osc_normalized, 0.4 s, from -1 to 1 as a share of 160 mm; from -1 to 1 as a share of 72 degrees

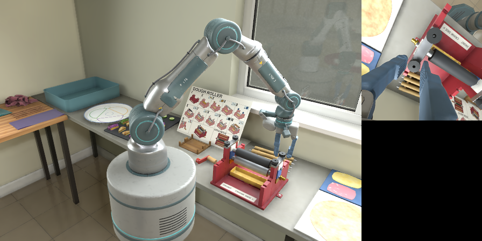R -169 -521 188, 0 0 -100, 83 55 0, 34. Base. Camera -828 380 838, 77 -48 -43, -53 -85 0

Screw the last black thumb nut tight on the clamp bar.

[-0.079, 0.042, 0.002, -0.002, -0.003, 0.710, 0.25, 0.000, 0.000, 0.000]
